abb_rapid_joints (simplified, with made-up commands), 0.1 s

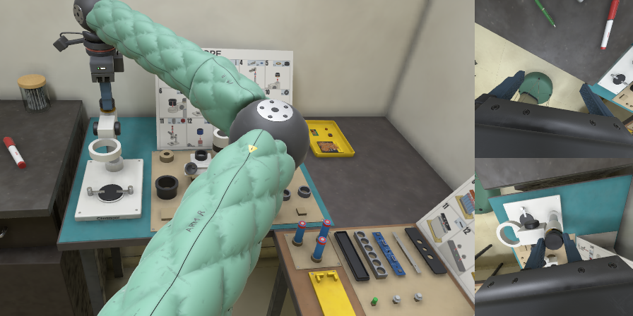R joints 98 24 -89 76 95 -95 -56, 923 -57 218, 1 0 -100, 95 32 1, 35. L joints 90 53 -71 117 -82 107 -85, 671 239 254, 0 0 -100, 50 -87 0, 110. Torso joints 563. Camera 117 -381 680, 81 0 -59, 7 -99 10
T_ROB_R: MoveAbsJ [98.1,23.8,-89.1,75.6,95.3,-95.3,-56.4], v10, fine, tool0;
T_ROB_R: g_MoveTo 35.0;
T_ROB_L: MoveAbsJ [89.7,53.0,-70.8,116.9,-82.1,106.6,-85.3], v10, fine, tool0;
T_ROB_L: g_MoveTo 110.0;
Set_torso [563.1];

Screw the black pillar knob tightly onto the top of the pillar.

T_ROB_R: MoveAbsJ [98.4,23.9,-89.8,75.9,95.8,-94.9,-29.8], v30, fine, tool0;
T_ROB_R: g_MoveTo 27.2;
